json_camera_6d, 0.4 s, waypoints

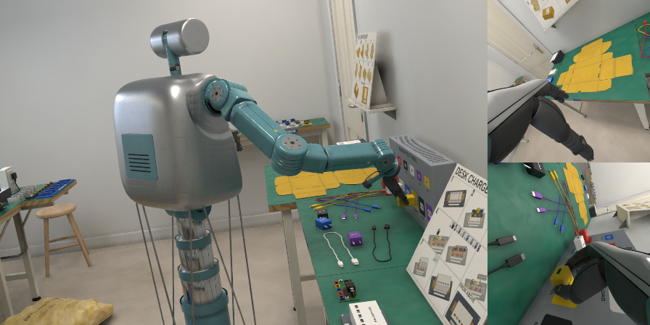R 504 113 1809, 61 77 17, -1 -21 98, 30, tips 18 24 124, 23 69 125, 6 69 125. L -58 -45 2335, 15 97 20, -70 24 -67, 96, tips 15 12 123, 21 -106 124, 4 -106 125. Base. Camera 1424, -15 -97 -20
{"right": {"position": [0.504, 0.113, 1.809], "rotation": [-0.792, 0.598, 0.123, -0.007, -0.209, 0.978], "gripper": 0.030, "thumb": [0.018, 0.024, 0.124], "index": [0.023, 0.069, 0.125], "middle": [0.006, 0.069, 0.125]}, "left": {"position": [-0.058, -0.045, 2.335], "rotation": [0.694, 0.041, -0.719, -0.705, 0.243, -0.666], "gripper": 0.096, "thumb": [0.015, 0.012, 0.123], "index": [0.021, -0.106, 0.124], "middle": [0.004, -0.106, 0.125]}, "base": [0.000, 0.000, 0.000]}

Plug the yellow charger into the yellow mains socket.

{"right": {"position": [0.506, 0.114, 1.810], "rotation": [-0.791, 0.599, 0.127, -0.004, -0.212, 0.977], "gripper": 0.036, "thumb": [0.018, 0.022, 0.124], "index": [0.022, 0.073, 0.126], "middle": [0.007, 0.071, 0.125]}, "left": {"position": [-0.058, -0.045, 2.335], "rotation": [0.694, 0.042, -0.719, -0.705, 0.242, -0.667], "gripper": 0.096, "thumb": [0.015, 0.012, 0.123], "index": [0.021, -0.106, 0.124], "middle": [0.004, -0.106, 0.125]}, "base": [0.000, 0.000, 0.000]}
